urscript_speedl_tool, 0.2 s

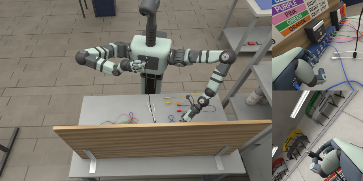R 36 624 623, 89 -42 -18, -37 -41 -83, 3, tips 13 27 91, 15 47 92, 5 38 53, -8 36 46. L 270 1097 549, -39 90 19, 47 1 88, 10, tips 14 -23 91, 14 -56 92, 5 -36 63, -8 -34 56. Base. Camera 1247, -2 81 59, 100 3 0

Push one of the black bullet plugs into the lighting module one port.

speedl(in_tool([0.070, 0.017, 0.014, 0.00, 0.00, 0.00]), a=5) # right
rq_move(255) # right
set_thumb([0.000, 0.000, 0.000]) # right
set_index([0.000, 0.000, 0.000]) # right
set_middle([0.000, 0.000, 0.000]) # right
set_ring([0.000, 0.000, 0.000]) # right
speedl(in_tool([0.003, 0.002, 0.000, 0.00, 0.00, 0.00]), a=5) # left
rq_move(222) # left
set_thumb([0.000, 0.000, 0.000]) # left
set_index([0.000, 0.000, 0.000]) # left
set_middle([0.000, 0.000, 0.000]) # left
set_ring([0.000, 0.000, 0.000]) # left
set_base([0.000, 0.000, 0.00])
